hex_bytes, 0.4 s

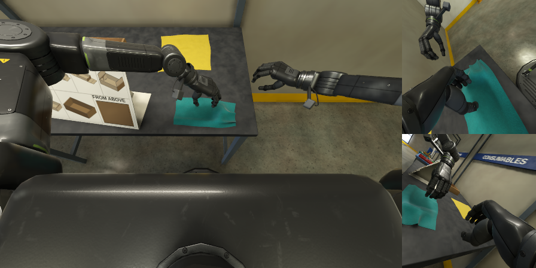R 232 464 417, -51 81 30, -70 -59 41, 29, tips 15 25 124, 21 69 125, 4 69 125, -13 70 121, -28 72 109. L 17 503 346, -1 100 0, -100 -1 0, 50, tips 14 -14 125, 21 -79 126, 4 -79 126, -13 -80 122, -27 -82 109. Base. Head 0 66. Camera 572, 0 92 39, 100 0 0

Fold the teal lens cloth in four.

800800800800800800B1D8008008008008008008008008008008008008008008008037F889480D7F97FC7AC800800800800800800800800800800800800800800800800800800800800
